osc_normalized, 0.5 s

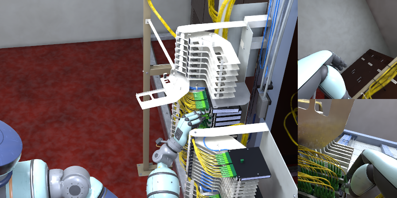R 340 -716 1040, 38 -92 10, -4 9 100, 0, tips 15 37 124, 16 56 125, 7 45 63, -10 43 57. L 513 113 1167, 21 -98 5, -96 -22 -20, 96, tips 15 12 123, 21 -106 124, 4 -106 125, -13 -107 122. Camera -992 -296 2306, 75 -12 -65, -15 -99 1

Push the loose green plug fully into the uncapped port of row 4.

[-0.012, 0.079, -0.225, 0.087, 0.036, 0.011, 0.99, 0.000, 0.000, 0.000, 0.000, 0.000, 0.000, 0.000, 0.000, 0.000, 0.000, 0.000, 0.000, 0.000, 0.000, 0.000, 0.000, 0.000, 0.000, -1.00, 0.000, 0.000, 0.000, 0.000, 0.000, 0.000, 0.000, 0.000, 0.000, 0.000, 0.000, 0.000]
